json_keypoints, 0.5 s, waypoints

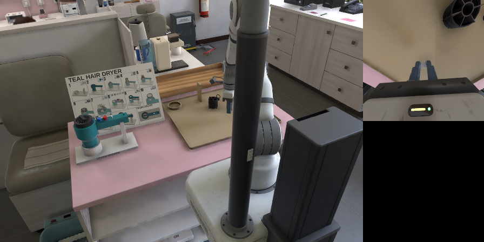R 522 -186 55, -1 0 -100, 73 -68 -1, 17. Base. Camera -456 427 771, 78 -28 -56, -38 -92 -6
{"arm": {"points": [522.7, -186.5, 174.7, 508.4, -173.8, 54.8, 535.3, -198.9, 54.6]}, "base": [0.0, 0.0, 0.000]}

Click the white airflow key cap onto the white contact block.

{"arm": {"points": [538.8, 9.0, 233.2, 529.2, 13.2, 113.2, 546.8, 3.9, 113.1]}, "base": [0.1, 0.0, 0.000]}
